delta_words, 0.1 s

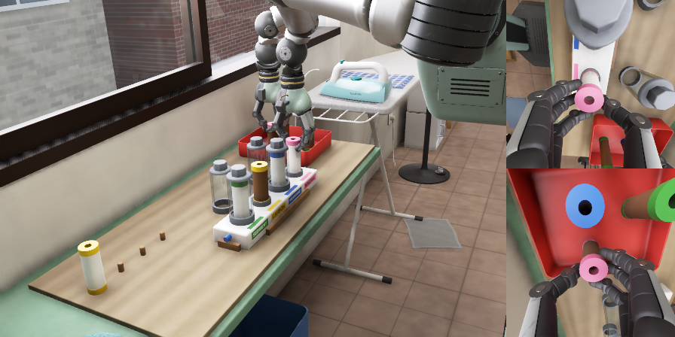R 27 497 1468, 0 100 0, 87 0 -50, 26, tips 0 -19 143, 23 22 146, 0 25 147, -23 3 140. L 81 464 1242, 0 100 -4, -87 2 49, 24, tips 0 19 144, 23 -21 146, 0 -23 146, -23 -3 140. Base. Camera 1424, -2 39 92, 100 6 0

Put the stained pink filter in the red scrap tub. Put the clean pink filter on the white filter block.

R up 1 tipaway 0 close 15t500527487i500478492m500474490r500500500 L down 3 near 1 tipaway 0 close 15t500474488i500524490m500525489r500500499 B500500500
